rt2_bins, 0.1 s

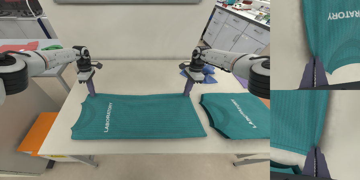R 575 -326 849, -20 0 -98, 98 2 -20, 4. L 569 267 852, -22 0 -98, -97 -2 22, 4. Base. Head 0 49. Camera 148 0 1370, 66 0 -75, 0 -100 0

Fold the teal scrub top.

0 129 128 128 128 128 128 254 129 128 128 128 128 128 253 128 128 128 128 128
